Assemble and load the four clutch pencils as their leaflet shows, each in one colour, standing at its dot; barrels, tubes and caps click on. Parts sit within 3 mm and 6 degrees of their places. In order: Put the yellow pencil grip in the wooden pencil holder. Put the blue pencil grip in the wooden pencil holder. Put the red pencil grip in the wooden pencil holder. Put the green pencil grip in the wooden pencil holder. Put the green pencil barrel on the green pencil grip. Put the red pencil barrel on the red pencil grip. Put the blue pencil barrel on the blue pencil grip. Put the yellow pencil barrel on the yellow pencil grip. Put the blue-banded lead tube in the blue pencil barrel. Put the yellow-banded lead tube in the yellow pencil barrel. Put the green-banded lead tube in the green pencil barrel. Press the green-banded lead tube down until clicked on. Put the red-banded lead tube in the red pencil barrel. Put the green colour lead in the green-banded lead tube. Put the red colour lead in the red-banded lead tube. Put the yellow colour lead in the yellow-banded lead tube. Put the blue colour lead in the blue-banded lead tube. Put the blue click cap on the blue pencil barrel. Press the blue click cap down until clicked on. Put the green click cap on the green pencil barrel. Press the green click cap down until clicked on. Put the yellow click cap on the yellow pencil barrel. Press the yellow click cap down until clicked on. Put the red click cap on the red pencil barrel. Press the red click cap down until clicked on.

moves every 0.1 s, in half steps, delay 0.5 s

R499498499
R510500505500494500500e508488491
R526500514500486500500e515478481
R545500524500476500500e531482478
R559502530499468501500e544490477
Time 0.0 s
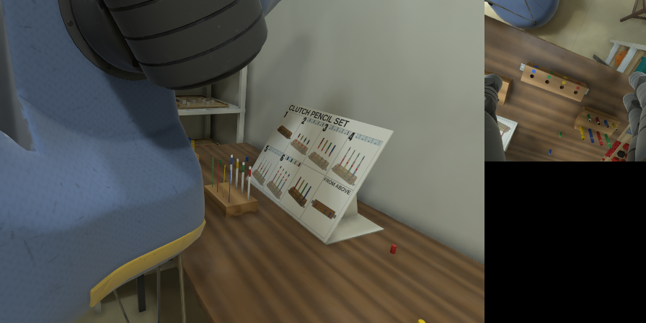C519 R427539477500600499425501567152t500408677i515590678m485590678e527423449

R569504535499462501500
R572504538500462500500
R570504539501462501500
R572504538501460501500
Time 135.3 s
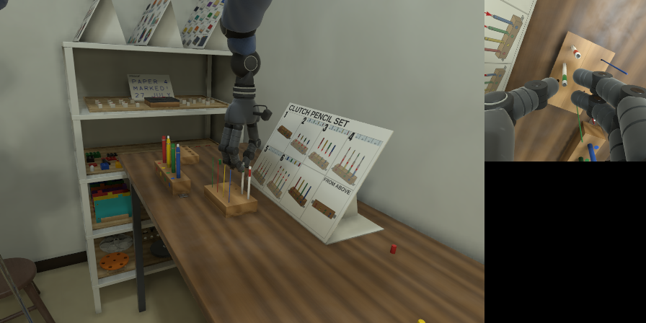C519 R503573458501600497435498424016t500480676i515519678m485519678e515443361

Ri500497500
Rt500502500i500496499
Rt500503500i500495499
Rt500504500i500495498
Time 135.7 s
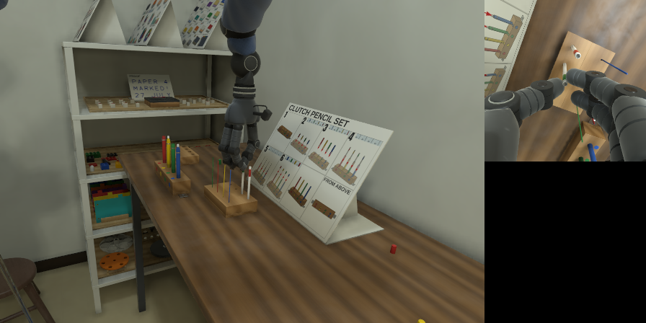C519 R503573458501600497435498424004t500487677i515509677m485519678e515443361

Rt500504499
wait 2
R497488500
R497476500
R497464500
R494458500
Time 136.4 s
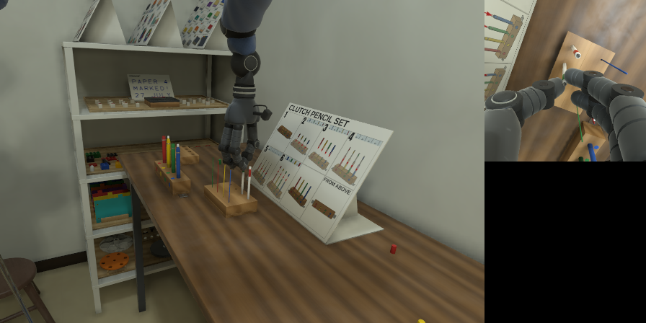C519 R503573458501600497435498424003t500488677i515508677m485519678e515443361

R493450502
R489446507
R473440514e486468504
R455436522e483462514
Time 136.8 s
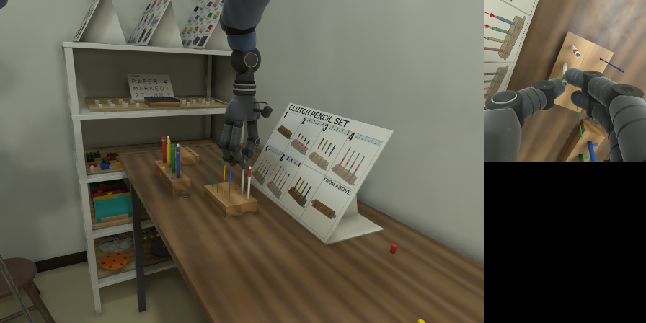C519 R503569458501600497435498424002t500489677i515508677m485519678e514441360

R440426531e479458522
R432422534e478460529
R425426539499500502500e476460535
R420434543e474462541
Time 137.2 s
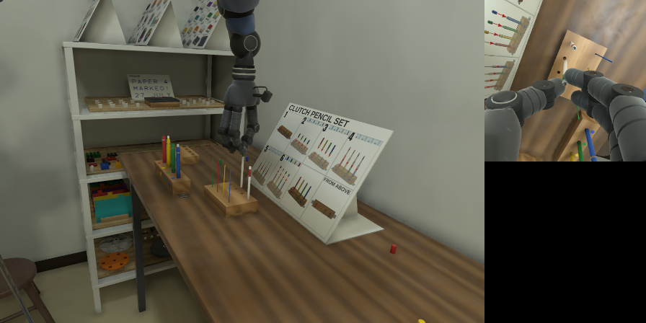C519 R501559459501600498435499424002t500489677i515508677m485519678e512435360

R412444546e470460548
R408454548e457444555
R405462551e456446559
R406470549502500501500e464466559
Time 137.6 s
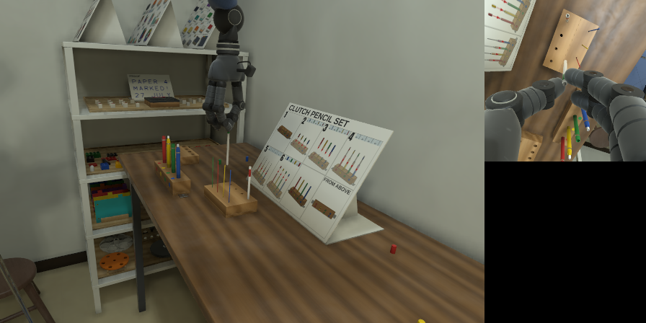C519 R486542467501600498435499424002t500489677i515508677m485519678e507425365

R413474545e475484552
R425478536e478490545
R439482530
R451488524
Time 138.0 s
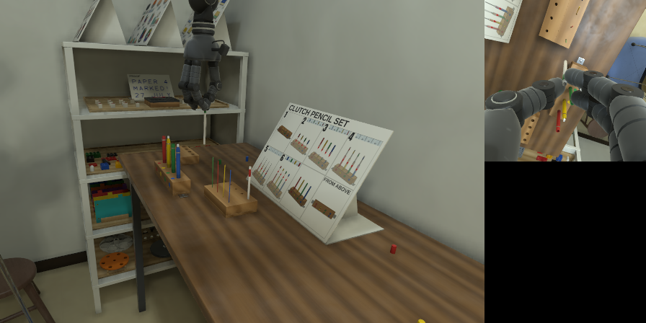C519 R470534476501600497435498424002t500489677i515508677m485519678e497414377

R462496520
R469504516
R481506510
R492506504
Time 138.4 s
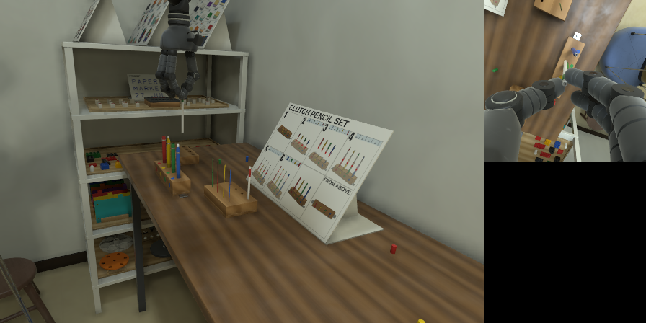C519 R454530484501600498435499424002t500489677i515508677m485519678e492410388

hold
hold
hold
hold
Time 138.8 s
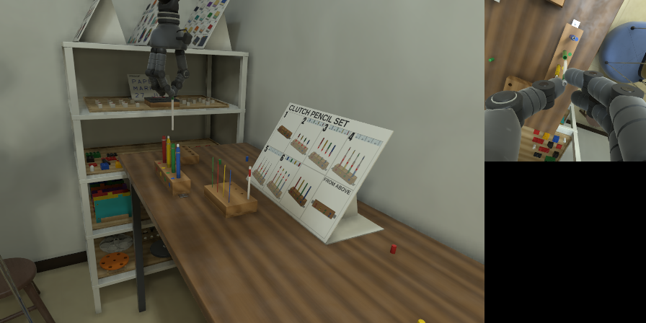C519 R448530487500600498435499424002t500489677i515508677m485519678e490411393

hold
R497518497
R498536496501498498500
R498542496503498497500e512522507
R500536497e510518506
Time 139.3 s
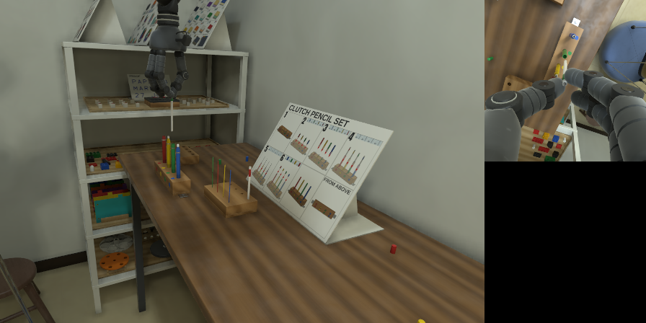C519 R448531487500600498435499424002t500489677i515508677m485519678e490411393

R497528497e509516505
R496520499
R497516500
R497518500
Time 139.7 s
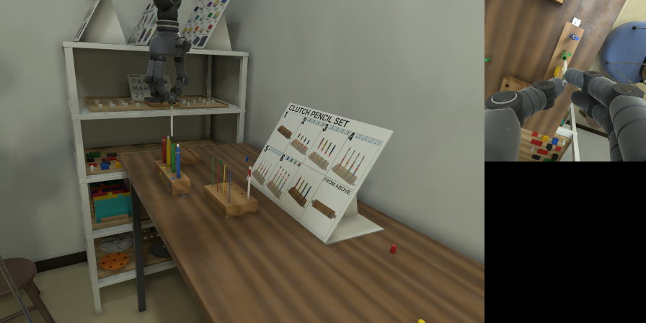C519 R448537486501600499435500424002t500489677i515508677m485519678e492414394

R497530500
R497544500
R497558500
R497566500e516540521
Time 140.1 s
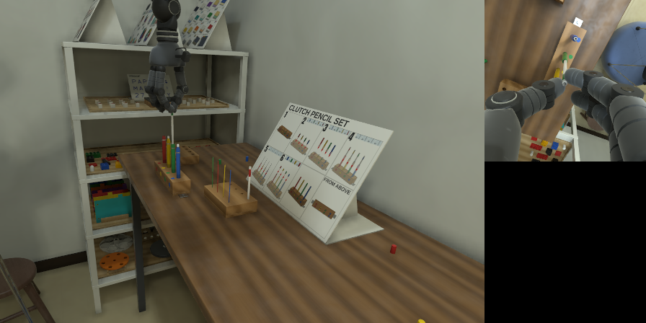C519 R448542486501600499435500424002t500489677i515508677m485519678e493416395

R497564500
R497556500
R497544497
R498530499
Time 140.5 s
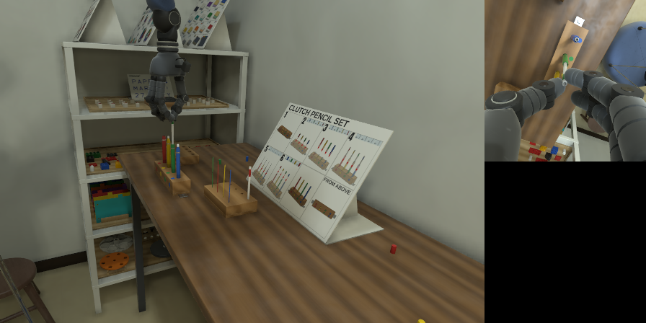C519 R448553486501600499435500424002t500489677i515508677m485519678e495422399

R497514500
hold
R497498500501500498500
R497498500
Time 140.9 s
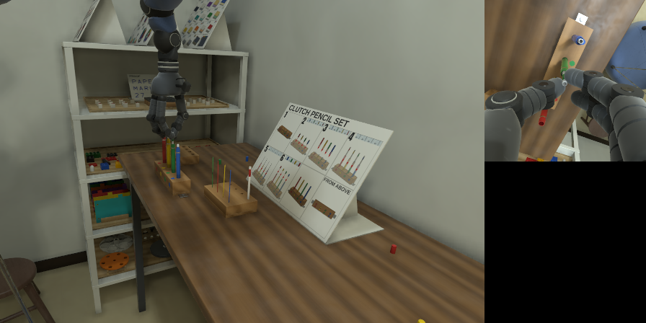C519 R448563486501600499435500424002t500489677i515508677m485519678e498430403

hold
Rt500489500i500509500
Rt500489498i500509499
Rt500491497
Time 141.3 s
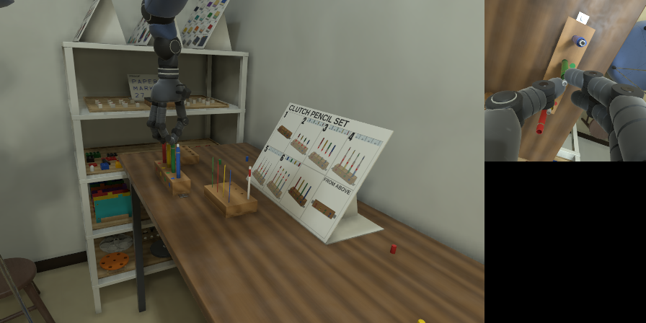C519 R448566486502600499435500424002t500489677i515508677m485519678e498431403

Rt500493499i500507500
Rt500498501i500503501
Rt500500502i500502502
hold
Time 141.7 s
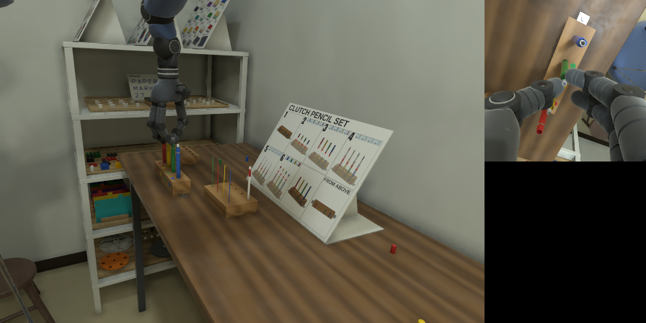C519 R448566486502600500435501424012t500481677i515513677m485519678e498431403

hold
hold
hold
R497496500
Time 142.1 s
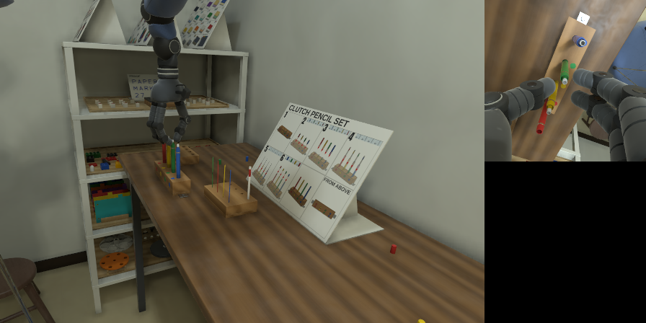C519 R448566486502600500435501424020t500477676i515519677m485519678e498431403

R497486500
R497474500
R498470506
R501474511e493486499
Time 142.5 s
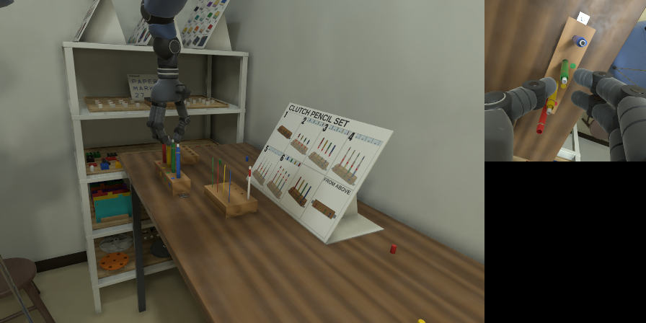C519 R448566486502600499435501424019t500478677i515519678m485519678e498431403

R503486518e494494508
R505496522e495502512
R501506517
R499508507
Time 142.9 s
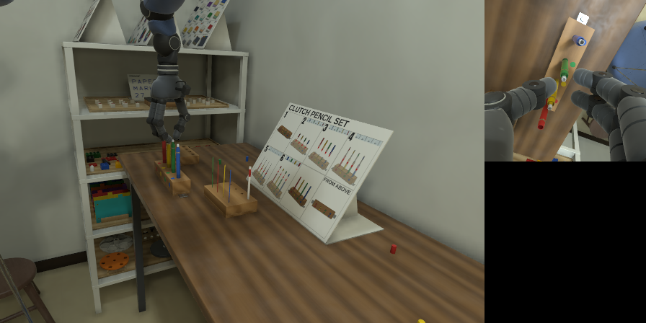C519 R448562486502600500435501424019t500478677i515519678m485519678e498429402

R497508500
R496506499
hold
hold
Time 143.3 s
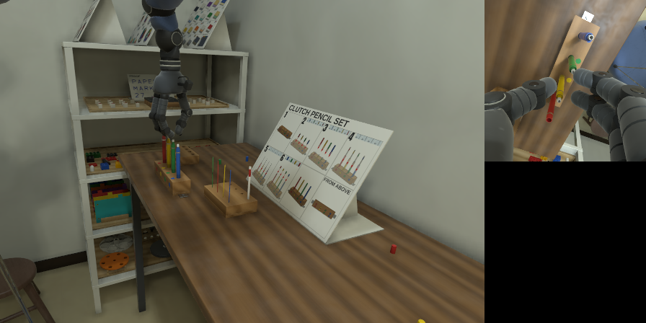C519 R450561490502600499435501424019t500478677i515519678m485519678e496428404

Ri500499500
hold
hold
R498500499
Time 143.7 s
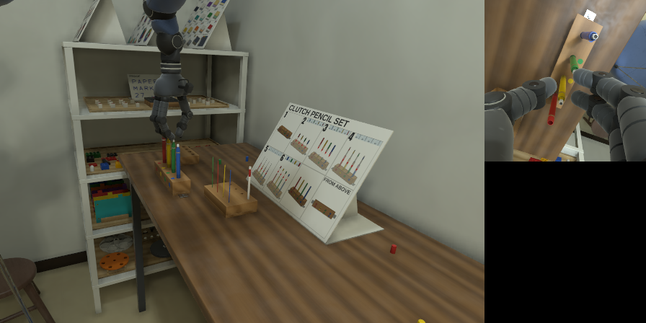C519 R449562490502600499435501424019t500478677i515519678m485519678e496429405

hold
R497500500
Ri500501500
hold
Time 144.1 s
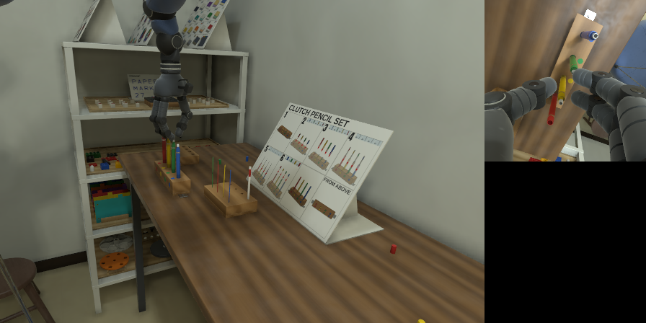C519 R449562490502600499435501424018t500478677i515518678m485519678e496429405

hold
R497486500t500503499i500498499m500499500
R499472502t500506498i500495499m500497499
R497470495496502502500t500506498m500496499
R493480486492502504500t500500501i500501500m500501500
R491498482491500505500i500503501m500502501
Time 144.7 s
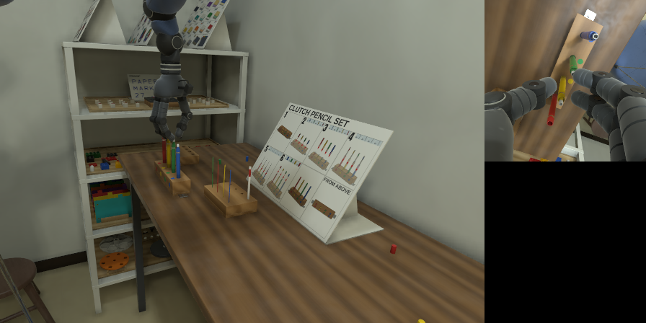C519 R449563490502600499435501424019t500478677i515519678m485519678e496429405

R493510484492500504500t500497501
R495514488
R495508496
hold
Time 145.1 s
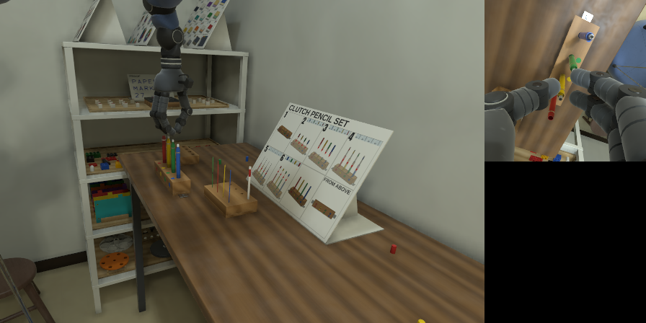C519 R449558489500600497435498424011t500483675i515515677m485516677e496427404

R497500500
hold
hold
R499496510
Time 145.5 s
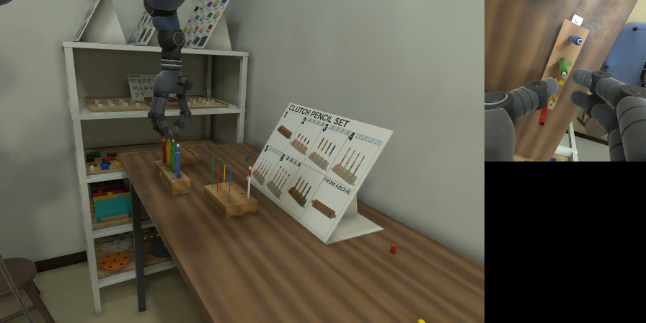C519 R449560486499600493435494424016t500480676i515518678m485518678e496428404

R505496519
R506498524e493500515
R505500519
R501502511
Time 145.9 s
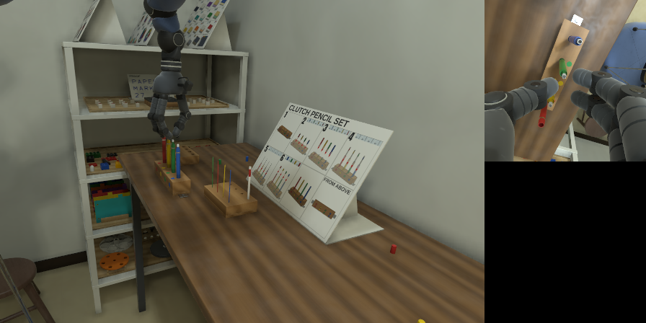C519 R449561486499600493435494424016t500480676i515518678m485518678e496429404

R497506503
R496506499
R496506499
hold
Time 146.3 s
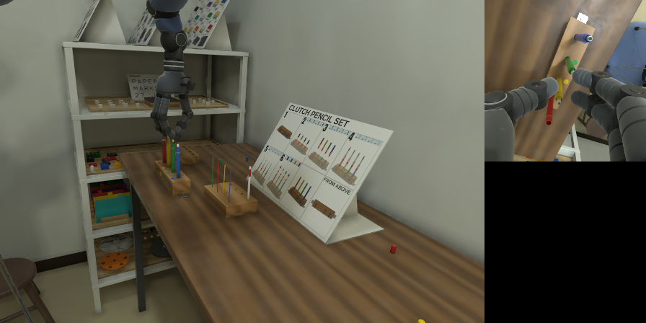C519 R450561490499600493435494424016t500480676i515518678m485518678e495428407

hold
Ri500502501
hold
R498498499i500503501
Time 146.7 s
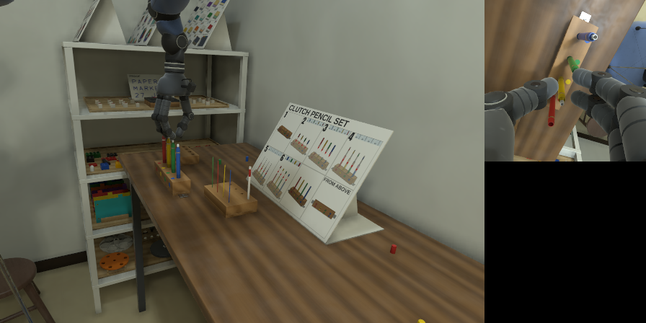C519 R450562491499600493435494424016t500480676i515518678m485518678e495429408

R497488500
R499478502
R505468497i500501500
R515468489i500499500
R531478476
R548492465
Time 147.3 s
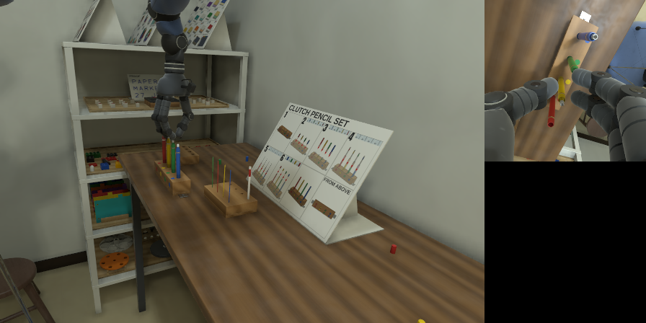C519 R450562491499600493435494424016t500480676i515518678m485518678e495429407

R563500453501500498500e527500437
R575502445e529500425
R580502439501500498500e531506419
R582504436e532510418
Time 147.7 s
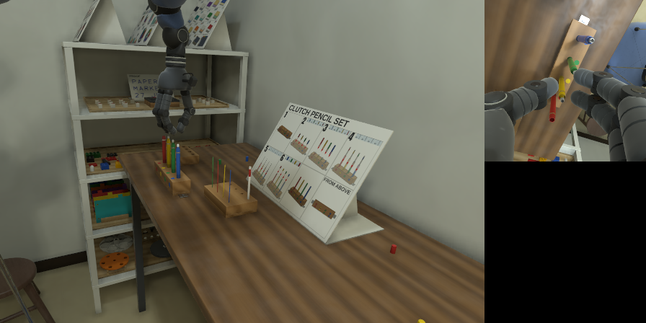C519 R452557489499600494435494424017t500480676i515519678m485518678e496426402

R585506436501500498500e530512418
R584508437e527514418
R584510437501500498500e523516420
R583508439e520516423
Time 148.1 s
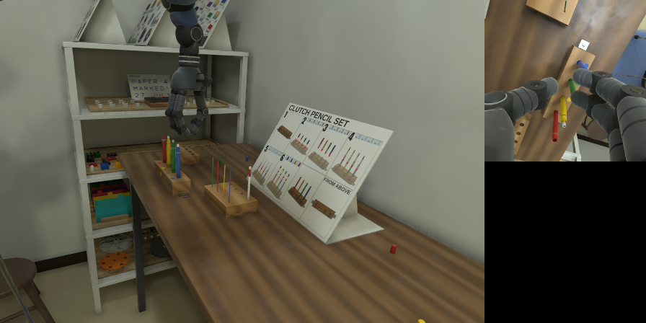C519 R467557479499600495435495424016t500480676i515519678m485518678e502426387

R576508444501500498500e517516430
R564508452e513514441
R552506460e509512455
R540504468500500497500
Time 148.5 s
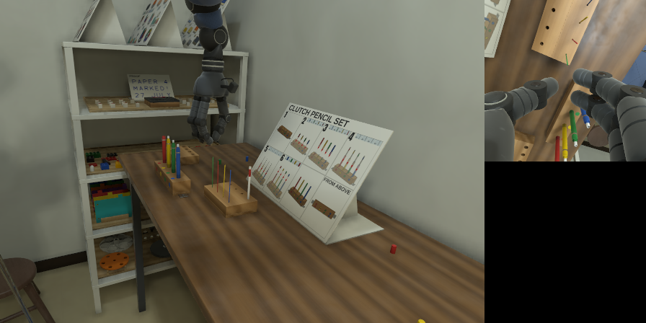C519 R485559466499600496435496424016t500480676i515519678m485518678e507429370

R529508478
R523514482e515532479
R511514491e518540484
R503508497e516534490
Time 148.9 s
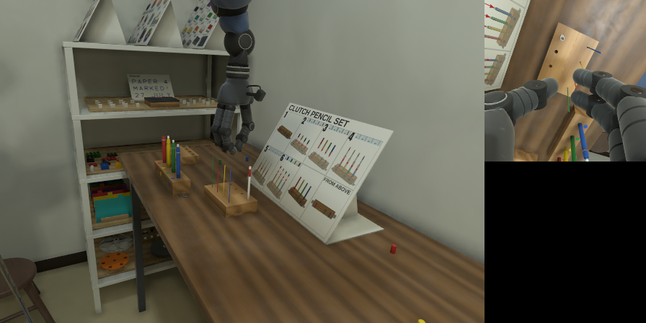C519 R501561455499600497435497424016t500480676i515519678m485518678e510431357

R499500502
hold
hold
hold
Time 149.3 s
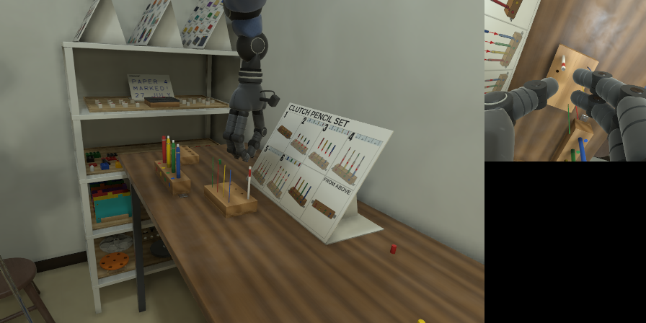C519 R507564450500600497435498424016t500480676i515519678m485518678e512436352

hold
R497510500
R497522500
R497528500
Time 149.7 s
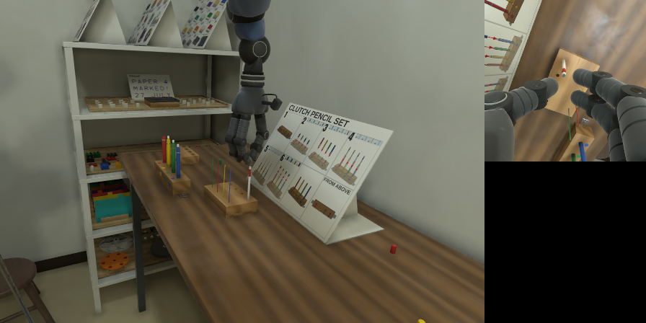C519 R507565450500600497435498424016t500480676i515519678m485518678e513437352

R497526503501500498500
R496524502
R497520500
hold
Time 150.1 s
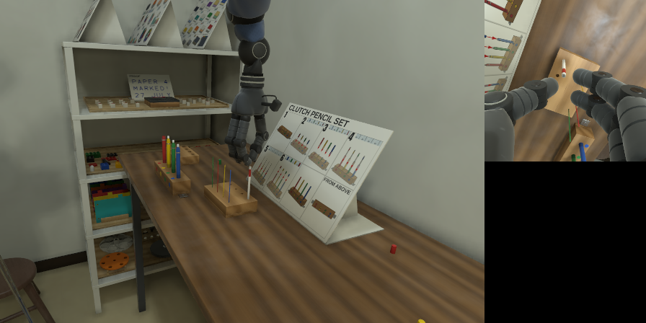C519 R507568450500600497435497424016t500480676i515519678m485518678e514439352

hold
R497498500
hold
hold
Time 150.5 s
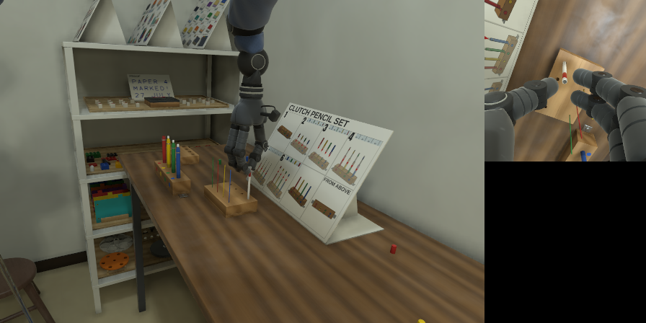C519 R507573450500600497435498424016t500480676i515519678m485518678e515442353

R497496500
Rt500508500i500490498
hold
hold
Ri500496500
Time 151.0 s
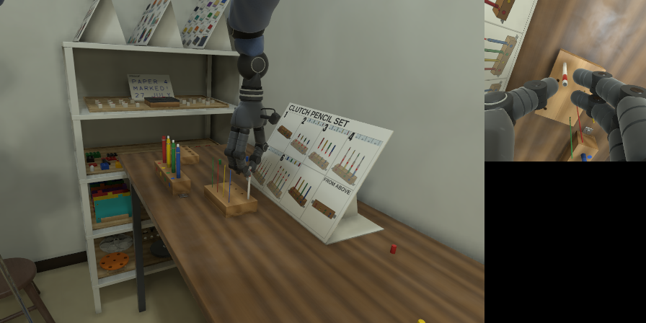C519 R507573450500600498435498424016t500480676i515519678m485518678e515443353

hold
Rt500502500i500497500
Rt500503500i500496499
Ri500496499
Rt500503499i500496498
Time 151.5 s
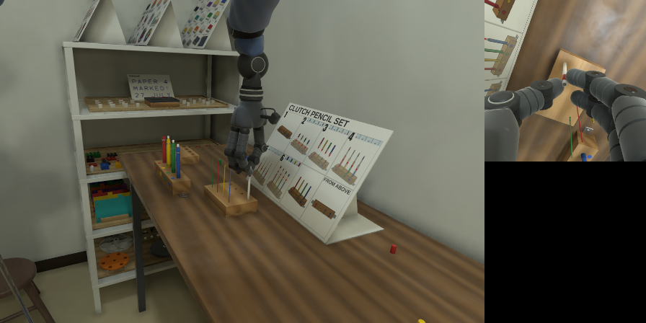C519 R507573450500600498435498424004t500487677i515510677m485518678e515443353

Rt500503499
Rt500503498i500496497
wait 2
R497486500
R497474497
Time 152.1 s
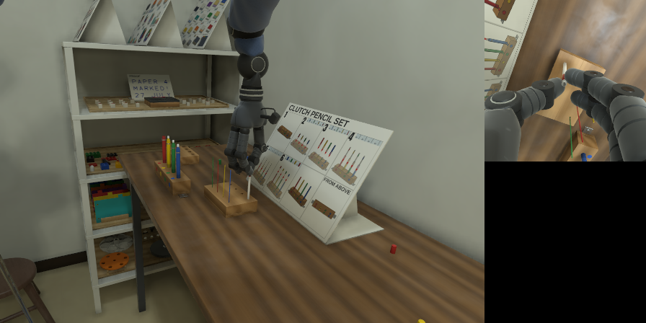C519 R507573450500600498435498424003t500488677i515508677m485518678e515443353

R497462497
R497454500e492478491
R492448506e490474497
R484444513e489474504
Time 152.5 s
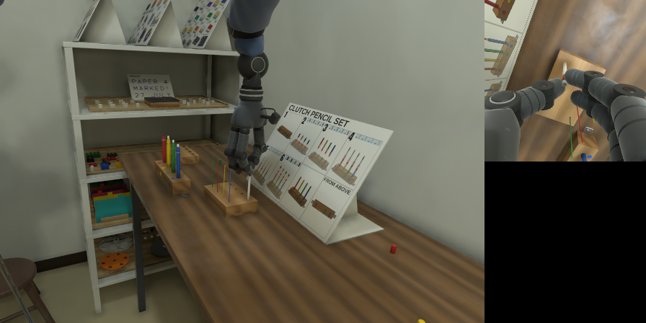C519 R507573450500600497435498424002t500489676i515508676m485518678e515442353

R468442526e488474514
R452442538e486470530
R438438550e481464544
R428432557e479462550
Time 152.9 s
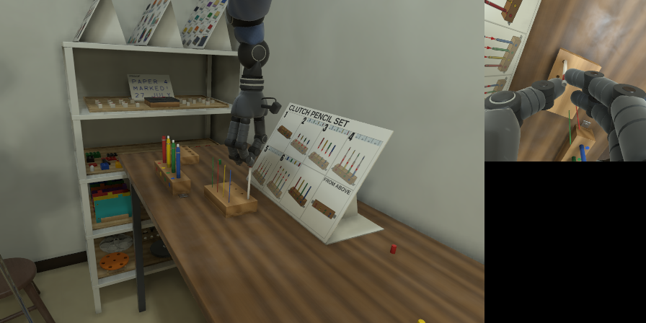C519 R507564450500600498435499424002t500489676i515508676m485518678e513437351

R423432561e478462554
R422438562e477466559
R420448564e474470565
R417458568e473476569
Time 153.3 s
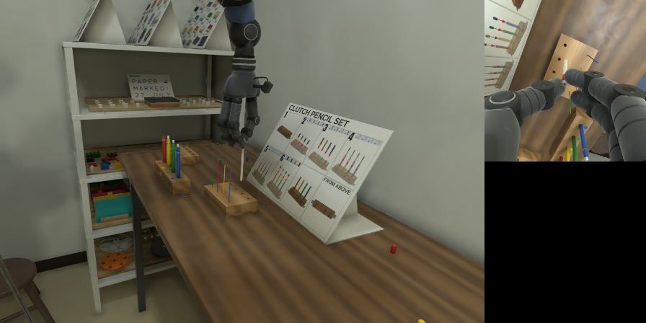C519 R497551459501600498435499424002t500489676i515508676m485518678e510430357

R413468570e474482575
R410474573e473486579
R410478573502500501500e470488579
R411480572e467492580
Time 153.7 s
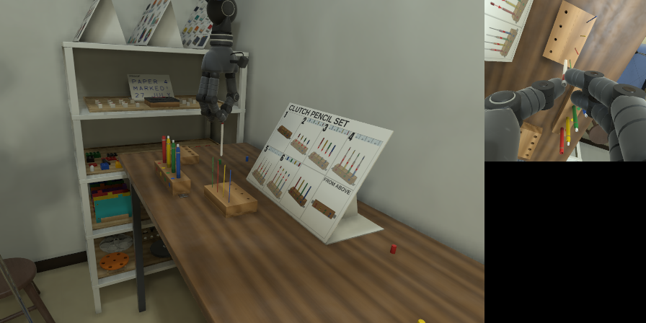C519 R483540470501600497435499424002t500489676i515508676m485518678e504422370

R410480570e465494580
R413480570e463494579
R419482565e462496573
R427484556e466498563
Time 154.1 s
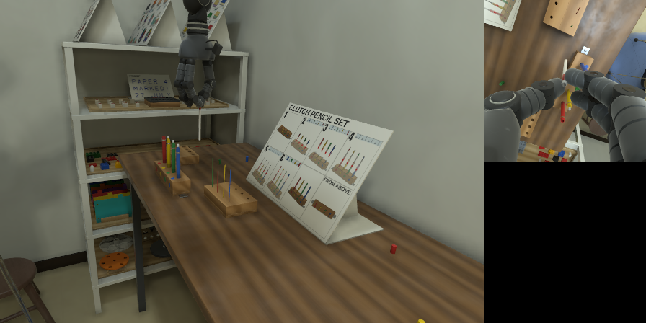C519 R465534485501600497435499424002t500489676i515508676m485518678e497417387

R442486545e472500549
R455490535e478502539
R464498527e486506532
R469506521e490510528
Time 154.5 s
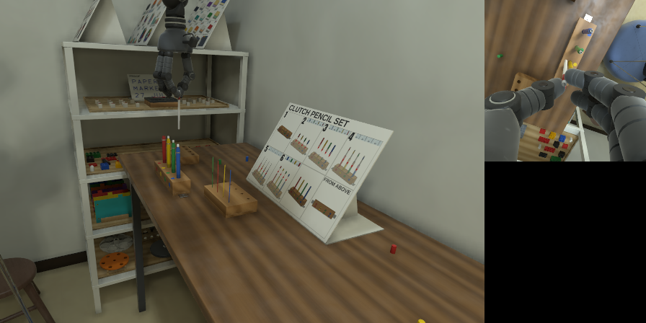C519 R447531499501600497435498424002t500489676i515508676m485518678e488415404

R481508513
R492508506
hold
R498500499
